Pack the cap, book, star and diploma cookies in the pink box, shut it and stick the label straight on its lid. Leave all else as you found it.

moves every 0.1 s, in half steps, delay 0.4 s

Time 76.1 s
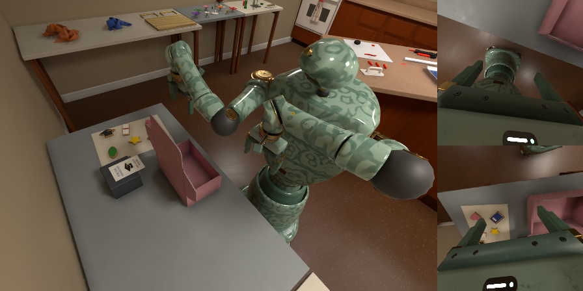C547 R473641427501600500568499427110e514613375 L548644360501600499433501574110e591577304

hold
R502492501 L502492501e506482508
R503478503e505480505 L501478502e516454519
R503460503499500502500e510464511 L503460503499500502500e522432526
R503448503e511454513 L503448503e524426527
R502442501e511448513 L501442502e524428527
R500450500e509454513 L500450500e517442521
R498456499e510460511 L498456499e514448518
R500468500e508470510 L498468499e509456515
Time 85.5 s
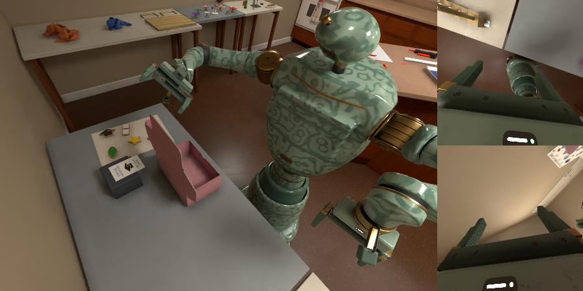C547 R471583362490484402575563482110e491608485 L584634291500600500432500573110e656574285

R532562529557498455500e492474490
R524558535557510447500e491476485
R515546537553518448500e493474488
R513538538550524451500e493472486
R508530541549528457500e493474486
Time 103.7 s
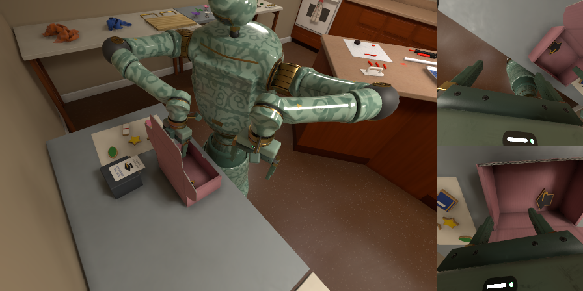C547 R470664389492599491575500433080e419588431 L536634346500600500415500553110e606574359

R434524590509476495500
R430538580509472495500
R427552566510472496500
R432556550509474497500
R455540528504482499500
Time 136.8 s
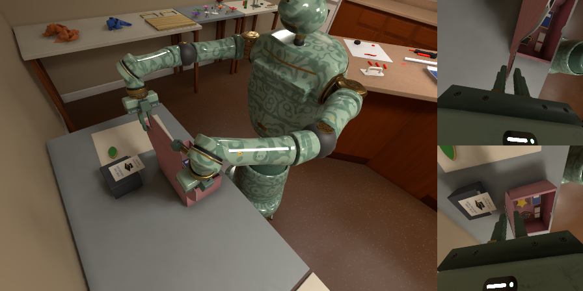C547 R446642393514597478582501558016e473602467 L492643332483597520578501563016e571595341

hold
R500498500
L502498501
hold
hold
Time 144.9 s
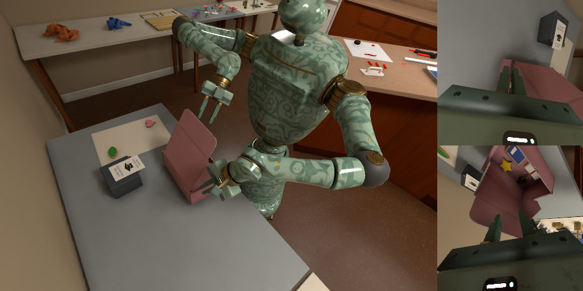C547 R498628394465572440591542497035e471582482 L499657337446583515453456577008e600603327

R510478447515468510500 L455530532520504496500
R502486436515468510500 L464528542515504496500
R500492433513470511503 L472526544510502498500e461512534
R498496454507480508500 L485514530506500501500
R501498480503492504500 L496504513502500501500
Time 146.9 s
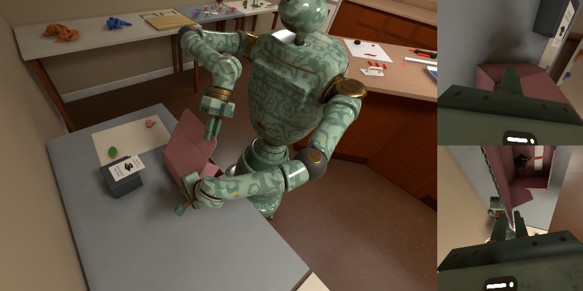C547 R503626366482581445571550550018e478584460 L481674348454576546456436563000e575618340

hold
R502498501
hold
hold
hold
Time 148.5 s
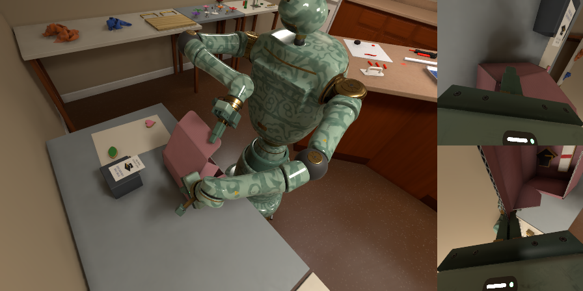C547 R506631368457555428548581533002e479587458 L482674348454576546456436563000e576618340

R504512502476500535500e512538479
R504514502476500535500
R504512502477498533500
R502514501477498533500
R500512500477500533500
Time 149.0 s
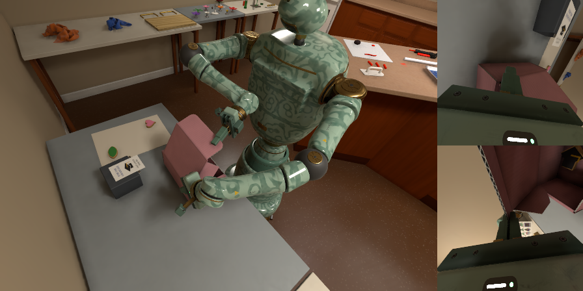C547 R507634368446524420522597515002e481597454 L482674348454576546456436563000e576618340

R501514498477500533500e518538482
R499512497477500533500
R499512497477500533500
R496514498481500529510
R497516501496500509509
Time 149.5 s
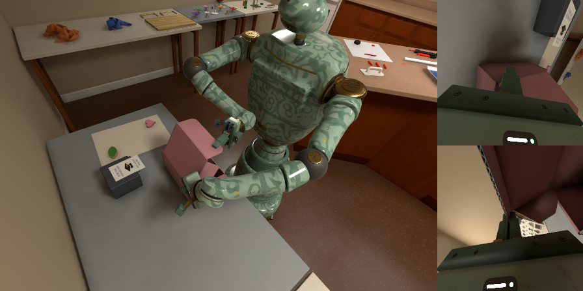C547 R507638369444491418492600494002e484608450 L482674348454576546456436563000e576618340

R497520501512502486510
R497522501520502472500e494484504
R496524498522502469515e492476503
R498528499522500469500
R500530500523500467510
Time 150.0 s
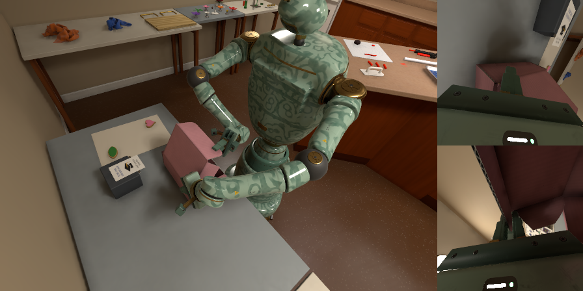C547 R507642368448470420474595481011e488616447 L482674348454576546456436563000e576618340

R503530504525500468500
R504528504525500468508e490476506
R504526504523500467500e490472506
R506524505523500467503e490472506
R508524506526500466500e491476509
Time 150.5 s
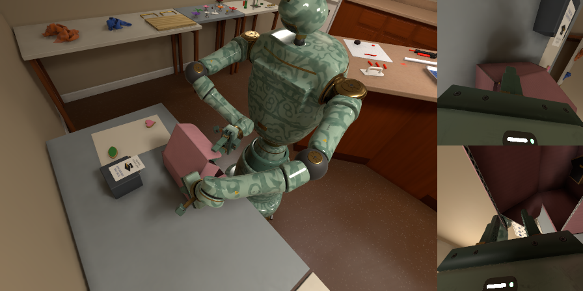C547 R507648368443501418501600500046e486613448 L482674349454576546456436563000e576618340

R512524508526500466500e490476511
R516524512523500467500e491478509
R522530515522500469500
R522536515517500475500
R522542515513500482500
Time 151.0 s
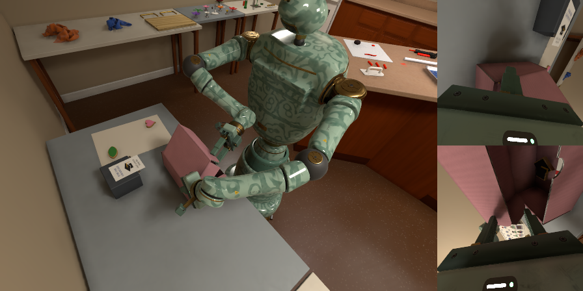C547 R509654370448533421529594521058e483607450 L482674348454576546456436563000e576618340

R520552514
R517554511
R513552509e510532494
R512546508e510526494
R508530506
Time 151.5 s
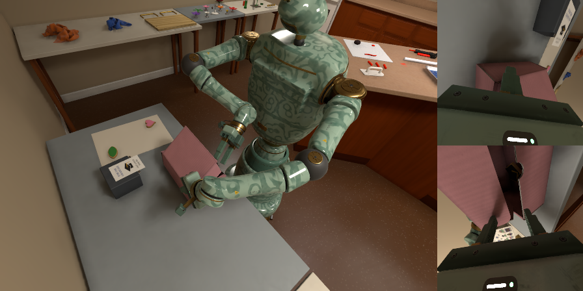C547 R515663374457554428547582533058e482606452 L482674349454576546456436563000e576618340

R504514502
hold
hold
R498502499
hold
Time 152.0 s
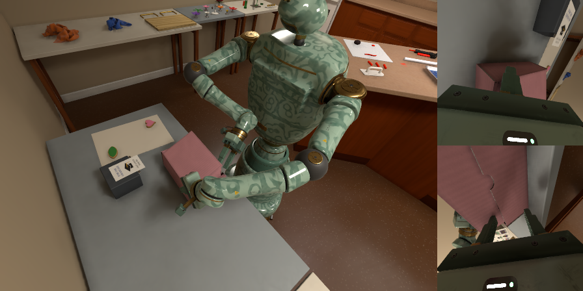C547 R518673376458554428547581534058e484614450 L482674348454576546456436563000e576618340

hold
R521494517499500502500 L498494499
R537488538496498503494 L495486497
R516484562494498508500e488514521 L492462494
R477484578489498513494e468502547 L494442499
R448484583488496514500e456490567 L506440523500498500500
R433484585488496514493e449480582 L524448550
R427486584488498514500e449486598 L540456569
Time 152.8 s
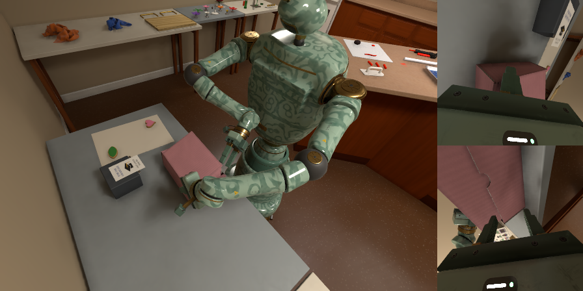C547 R521672379458554427546582533052e485616451 L481673348454576546456436563000e575618340

R427486584488498514493e453500622 L544460578
R426486586488498516500e462506640 L547472581501500498500
R423486583488498516495e471498649 L546484578
R416486566488496516500e486486645 L540498564
R408486542488496516500e499482629 L533510545
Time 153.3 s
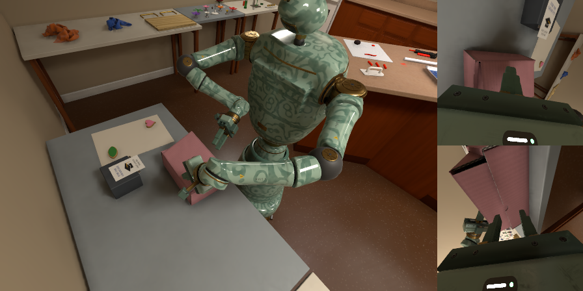C547 R509668400454541421535590526039e474614469 L484660356454576545455436562000e582610334

R402486505488496516500e506488592 L522524527
R401488471488496516500e506502550 L515534514
R401490447488496514500e505514521 L510538507
R405492440489498513500e504522500 L510540507500500500500
R408492439490498511500 L508538506
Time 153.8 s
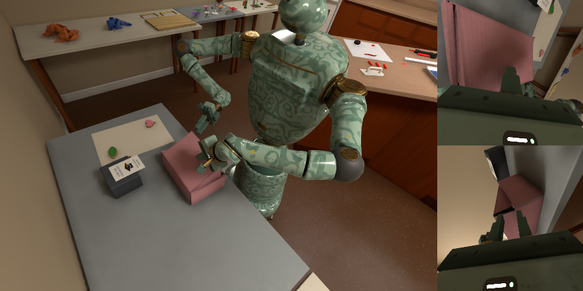C547 R487665418452525416522596517027e468612505 L495657373454576545455436562000e590605330

R408492437490496511500 L508536506
R409492435490496511500e494504448 L507528504
R409492435490498511500e495506437 L504518504
R414498435494500508500e499508435 L504510502
R423502440496500504500e503512435 L504506502
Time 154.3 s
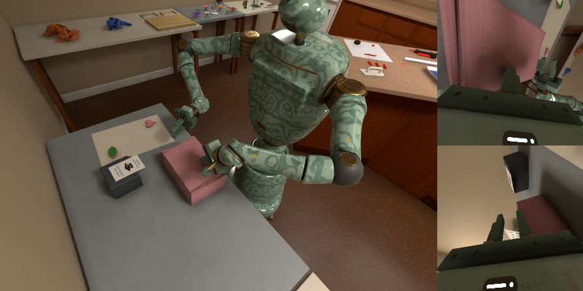C547 R462663406452511413509599507027e469614510 L498666376454576545455436562000e591609330

R451502458496500503500 L502504501
R479498479
hold
hold
hold
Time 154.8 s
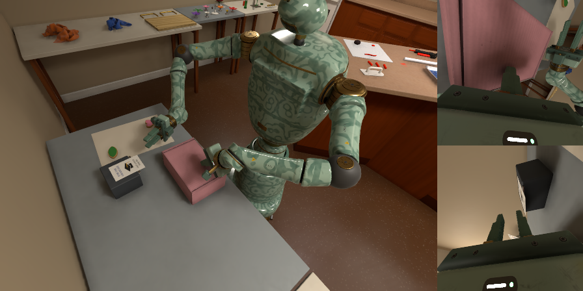C547 R438663390453501412500600501027e469616495 L499670377454576546455435562000e591612330

hold
hold
R501518494 L498484495
R500536487500500500497 L495470484
R497540483 L488466465
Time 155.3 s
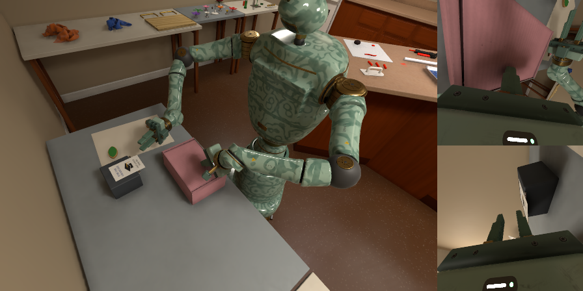C547 R435663388453500412500600500027e469617492 L499670377454576546455435562000e591612330

R495532482 L483470454
R493524479 L480470446
R491518478500500500494 L479472447
R491510478 L483474449
R492504480 L484478456
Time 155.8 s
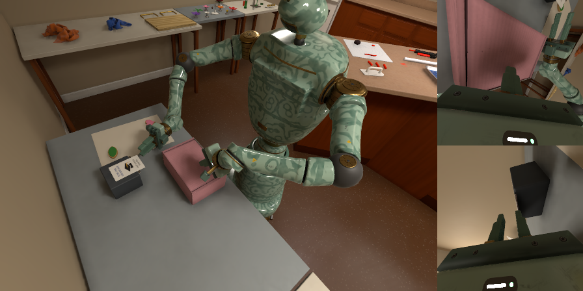C547 R435669385453500412500600500024e470621489 L497665372454576545455436562000e591610330

R493500488 L488484470
R496500494 L494492486
L498496495
hold
hold
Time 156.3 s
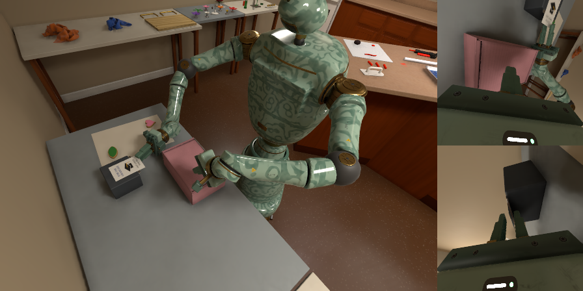C547 R433673379454500411500600500018e473626482 L492659359454576546455436562000e589609331

R502498501500500500482
hold
hold
hold
hold
hold
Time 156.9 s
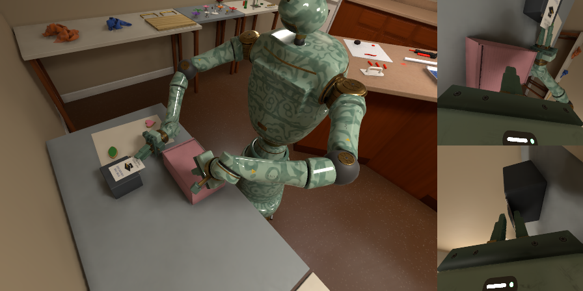C547 R432673379453500412500600500010e473626481 L491658358454576545455436562000e589609331

R500476500e491478505
R500452500e485462513 Le501492498
R502440501e483458516
R501440503
R499442502
R504442500
R530448506
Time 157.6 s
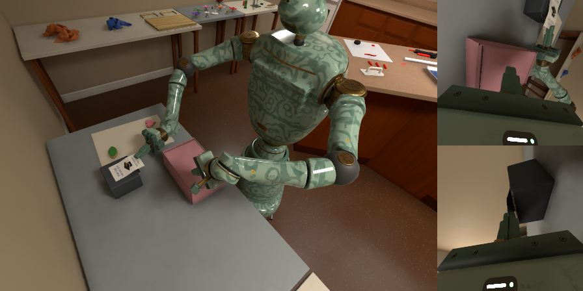C547 R432668378453500412500600500000e472622482 L491659357454576545455436562000e589608331

R559458511e492470525
R585474517500502500500e495482524
R601490521e497500519
R612500522e500514513
R614500523e503522508
